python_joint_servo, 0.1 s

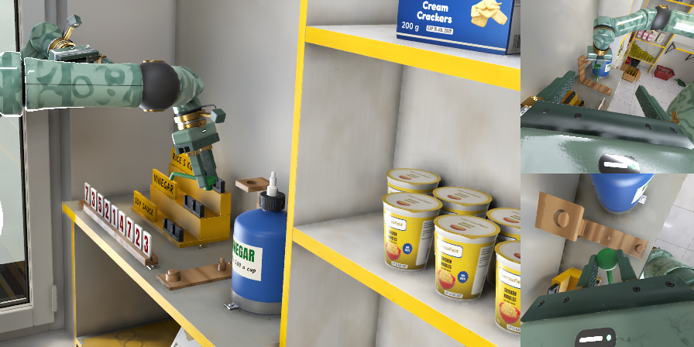R joints 93 17 -101 73 -140 107 86, 568 -147 1031, 16 -29 -94, -88 -47 -1, 34. L joints 32 31 0 117 -113 97 -64, 444 154 1219, 25 -93 -27, -97 -24 -4, 110. Torso joints 413. Base. Camera -298 -1544 1539, 56 78 -28, 82 -57 5
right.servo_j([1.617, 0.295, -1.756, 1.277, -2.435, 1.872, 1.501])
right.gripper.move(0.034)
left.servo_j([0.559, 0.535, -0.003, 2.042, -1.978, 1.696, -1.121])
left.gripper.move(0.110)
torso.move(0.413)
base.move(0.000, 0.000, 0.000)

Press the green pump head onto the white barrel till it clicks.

right.servo_j([1.745, 0.389, -1.753, 1.458, -2.387, 1.900, 1.349])
right.gripper.move(0.024)
left.servo_j([0.560, 0.535, -0.004, 2.043, -1.979, 1.696, -1.120])
